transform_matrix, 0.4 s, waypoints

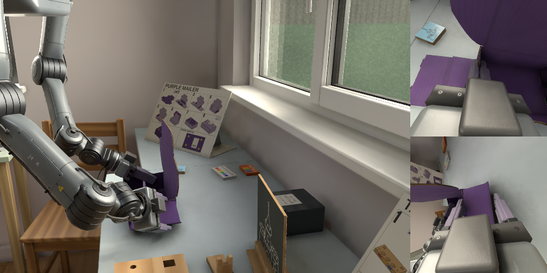R 360 -155 53, 35 76 -55, 16 -63 -76, 67. L 299 102 47, 83 19 -53, 22 -98 0, 6. Base. Camera 453 -1025 525, 2 96 -29, 100 -2 -1
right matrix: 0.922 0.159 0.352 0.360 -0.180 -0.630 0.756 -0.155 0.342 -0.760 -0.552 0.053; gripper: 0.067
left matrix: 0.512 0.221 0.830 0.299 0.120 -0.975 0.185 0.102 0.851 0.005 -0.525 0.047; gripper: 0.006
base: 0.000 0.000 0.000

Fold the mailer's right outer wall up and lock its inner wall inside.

right matrix: 0.924 0.152 0.350 0.361 -0.194 -0.604 0.773 -0.153 0.329 -0.782 -0.529 0.052; gripper: 0.048
left matrix: 0.511 0.220 0.831 0.302 0.116 -0.976 0.186 0.104 0.852 0.001 -0.524 0.042; gripper: 0.000
